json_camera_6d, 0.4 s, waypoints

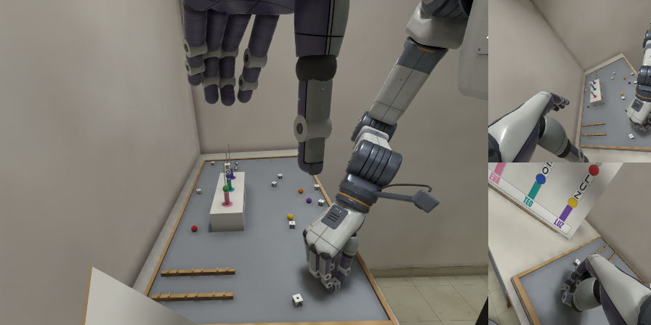R 163 213 444, 11 94 31, -89 23 -39, 3, tips 15 32 125, 16 58 126, 6 43 74, -10 40 66, -21 40 59. L 19 -37 199, -4 80 60, 41 56 -72, 96, tips 15 12 123, 21 -106 124, 4 -106 125, -13 -107 122, -28 -104 102. Base. Camera 408, -7 -92 -39
{"right": {"position": [0.163, 0.213, 0.444], "rotation": [0.438, 0.237, -0.867, -0.893, 0.228, -0.389], "gripper": 0.003, "thumb": [0.015, 0.032, 0.125], "index": [0.016, 0.058, 0.126], "middle": [0.006, 0.043, 0.074], "ring": [-0.010, 0.040, 0.066], "little": [-0.021, 0.040, 0.059]}, "left": {"position": [0.019, -0.037, 0.199], "rotation": [0.912, -0.211, 0.351, 0.407, 0.558, -0.723], "gripper": 0.096, "thumb": [0.015, 0.012, 0.123], "index": [0.021, -0.106, 0.124], "middle": [0.004, -0.106, 0.125], "ring": [-0.013, -0.107, 0.122], "little": [-0.028, -0.104, 0.102]}, "base": [0.000, 0.000, 0.000]}

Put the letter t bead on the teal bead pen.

{"right": {"position": [0.144, 0.172, 0.456], "rotation": [0.394, 0.248, -0.885, -0.914, 0.212, -0.347], "gripper": 0.000, "thumb": [0.016, 0.045, 0.120], "index": [0.018, 0.046, 0.121], "middle": [0.006, 0.043, 0.069], "ring": [-0.010, 0.040, 0.061], "little": [-0.020, 0.040, 0.056]}, "left": {"position": [0.019, -0.037, 0.199], "rotation": [0.912, -0.211, 0.351, 0.407, 0.558, -0.723], "gripper": 0.096, "thumb": [0.015, 0.012, 0.123], "index": [0.021, -0.106, 0.124], "middle": [0.004, -0.106, 0.125], "ring": [-0.013, -0.107, 0.122], "little": [-0.028, -0.104, 0.102]}, "base": [0.000, 0.000, 0.000]}
